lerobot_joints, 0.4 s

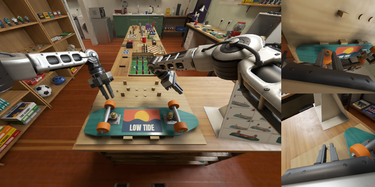R joints 96 6 -128 57 -86 108 153, 503 -223 112, -23 -73 -64, -95 31 0, 12. L joints 91 35 -106 70 -54 86 25, 468 166 103, -39 -34 -86, 1 -93 36, 24. Torso joints 457. Base. Head 0 45. Camera 122 0 472, 71 0 -71, 0 -100 0
{"right_j1.pos": 95.8, "right_j2.pos": 5.6, "right_j3.pos": -127.8, "right_j4.pos": 57.1, "right_j5.pos": -85.7, "right_j6.pos": 107.7, "right_j7.pos": 152.9, "right_grip.pos": 11, "left_j1.pos": 91.1, "left_j2.pos": 34.7, "left_j3.pos": -106.0, "left_j4.pos": 69.6, "left_j5.pos": -53.8, "left_j6.pos": 85.6, "left_j7.pos": 25.4, "left_grip.pos": 22, "t1.pos": 457.0, "forward.pos": 0.0, "left.pos": 0.0, "turn_left.pos": 0.0, "pan.pos": -0.1, "tilt.pos": 45.0}

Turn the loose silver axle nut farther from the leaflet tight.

{"right_j1.pos": 95.7, "right_j2.pos": 5.5, "right_j3.pos": -127.8, "right_j4.pos": 56.9, "right_j5.pos": -85.7, "right_j6.pos": 107.8, "right_j7.pos": 152.7, "right_grip.pos": 0, "left_j1.pos": 104.5, "left_j2.pos": 36.5, "left_j3.pos": -115.5, "left_j4.pos": 95.8, "left_j5.pos": -75.3, "left_j6.pos": 72.0, "left_j7.pos": 53.9, "left_grip.pos": 22, "t1.pos": 457.0, "forward.pos": -0.1, "left.pos": 0.0, "turn_left.pos": 0.0, "pan.pos": -0.2, "tilt.pos": 44.9}
